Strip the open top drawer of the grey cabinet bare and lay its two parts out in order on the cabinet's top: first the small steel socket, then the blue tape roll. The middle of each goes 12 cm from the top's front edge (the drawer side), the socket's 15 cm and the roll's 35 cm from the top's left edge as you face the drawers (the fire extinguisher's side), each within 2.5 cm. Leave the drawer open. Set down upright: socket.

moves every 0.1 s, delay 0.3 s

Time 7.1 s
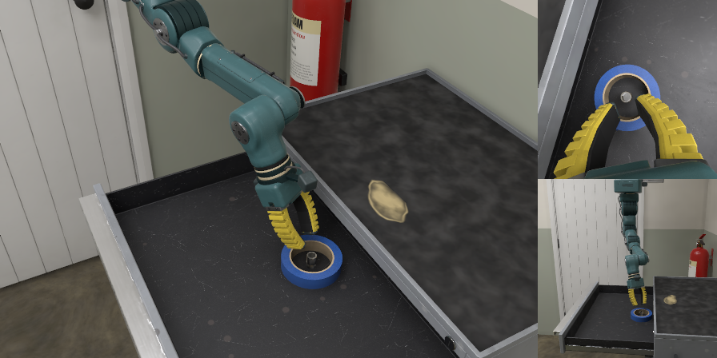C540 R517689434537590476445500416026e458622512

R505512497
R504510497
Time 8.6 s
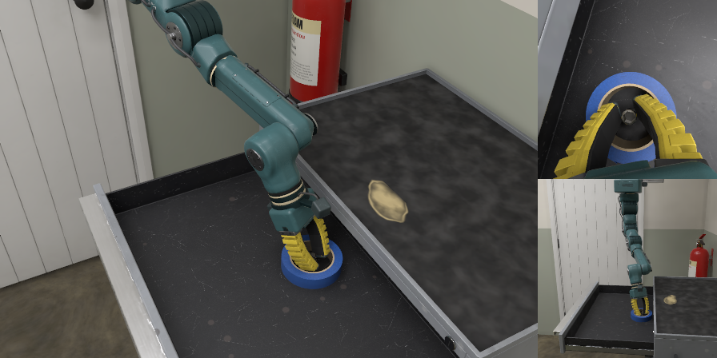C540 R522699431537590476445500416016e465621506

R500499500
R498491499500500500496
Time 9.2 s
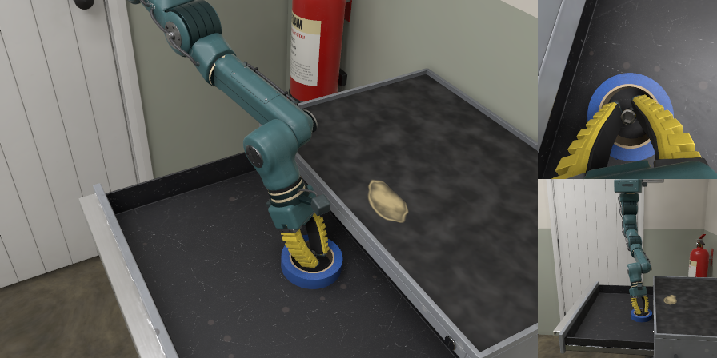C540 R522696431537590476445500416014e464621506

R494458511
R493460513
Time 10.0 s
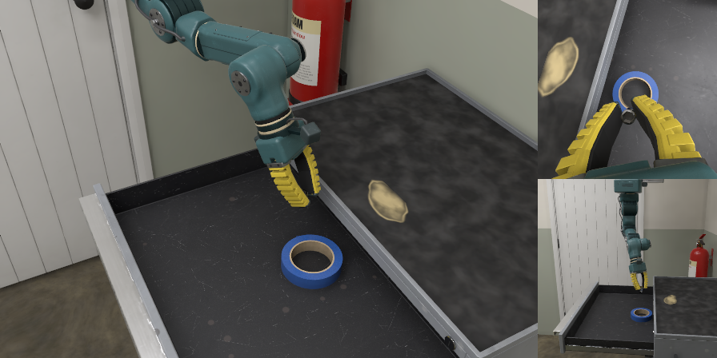C540 R517666438537590475445500417014e456619516

hold
R505500510500497500500
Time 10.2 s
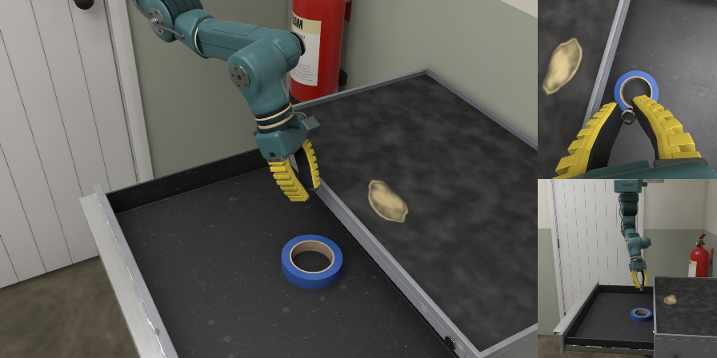C540 R517665439537590476445500416014e455619516

R510500521500494500500
R515500531500491500500
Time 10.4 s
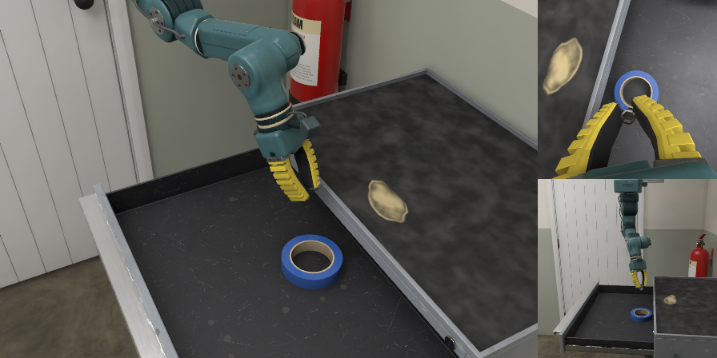C540 R517665439537590476445500416014e455619516

R519500538500488500500
R521500543500486500500
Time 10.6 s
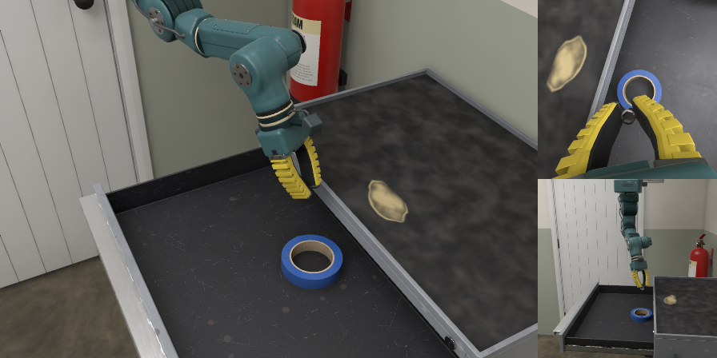C540 R518665442538590477448500415014e455619517

R521500544501486500500
R521500543501486500500
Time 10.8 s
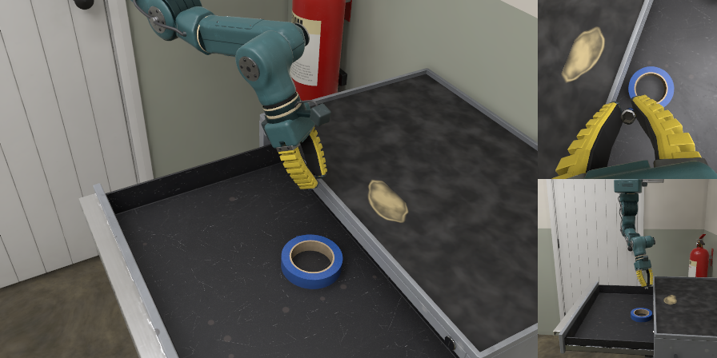C540 R522665449539590479454500411014e454620520

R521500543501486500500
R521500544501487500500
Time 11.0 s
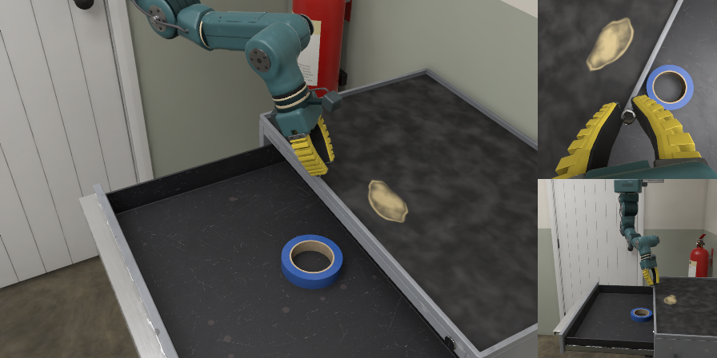C540 R526665459541590483464499407014e453621524

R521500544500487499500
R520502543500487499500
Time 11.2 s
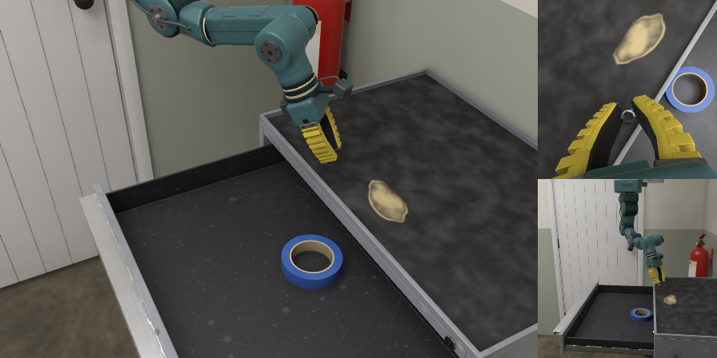C540 R531665469542590488474499403014e453621527

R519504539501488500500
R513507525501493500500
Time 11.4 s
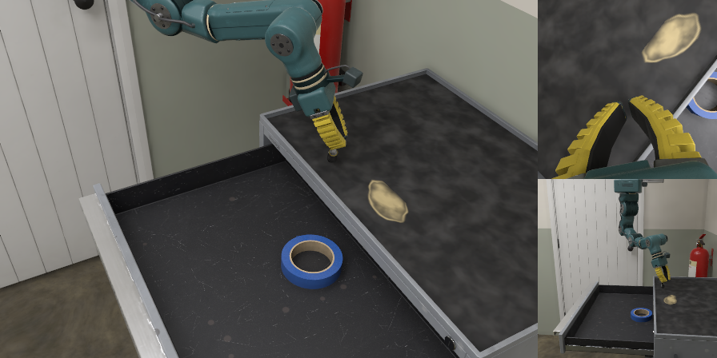C540 R536664479543590492484499401007e453621530

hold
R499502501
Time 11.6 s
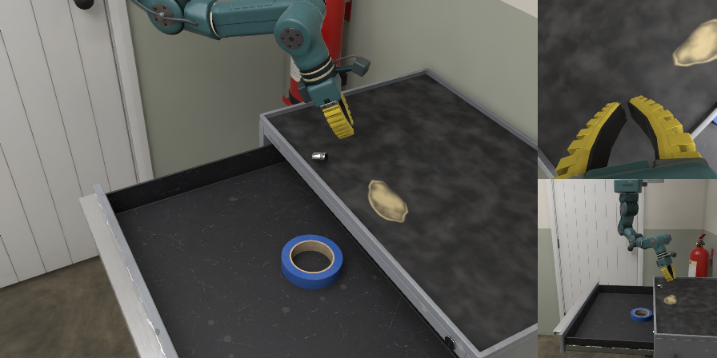C540 R540665488544590496493499400006e452622532

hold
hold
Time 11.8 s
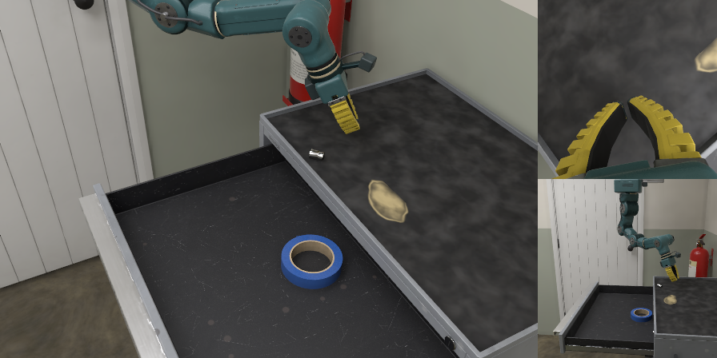C540 R542667493544590499498500400006e453622533

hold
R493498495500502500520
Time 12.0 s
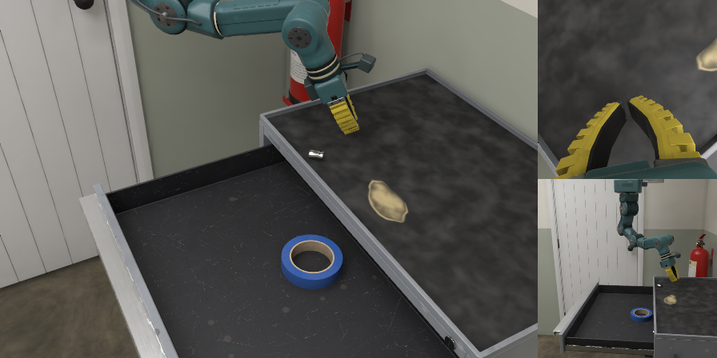C540 R542667493544590499497500400006e453622533

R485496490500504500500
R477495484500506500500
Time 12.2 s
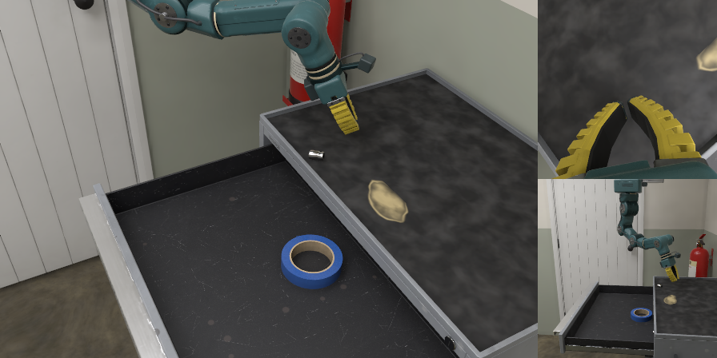C540 R542667493544590499497500400006e453622533

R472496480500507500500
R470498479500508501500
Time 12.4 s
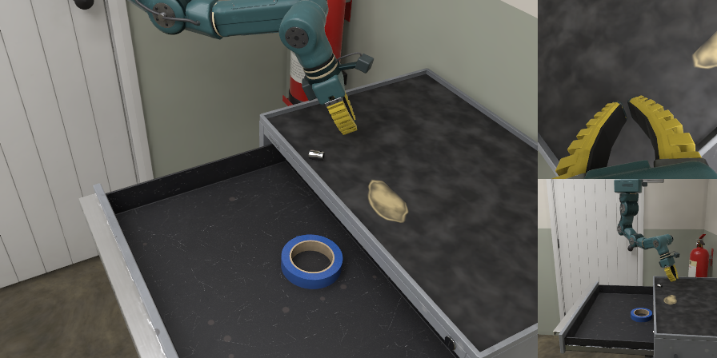C540 R540666491544590498495500400012e452622533

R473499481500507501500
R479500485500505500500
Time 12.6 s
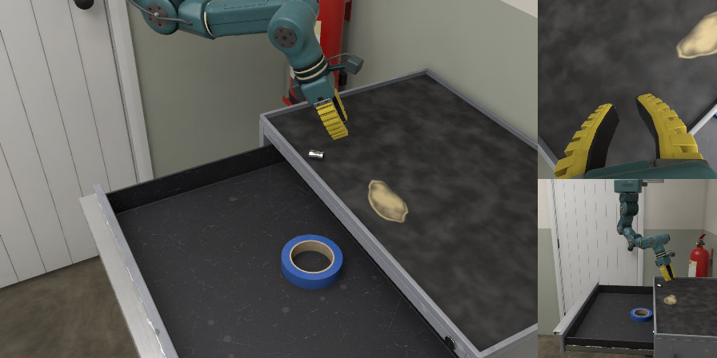C540 R534665487544590496490500400028e449623534

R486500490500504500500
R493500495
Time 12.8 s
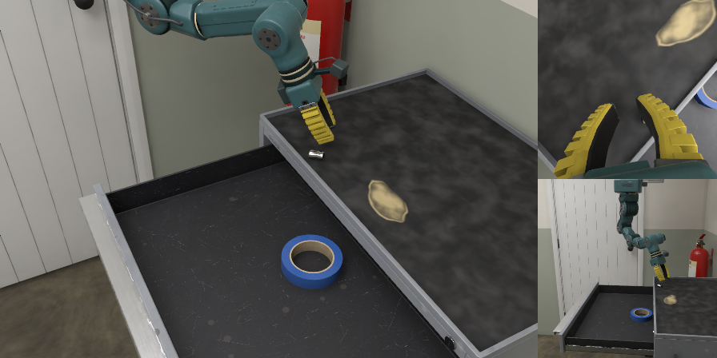C540 R528665483544590493484500401028e446623534

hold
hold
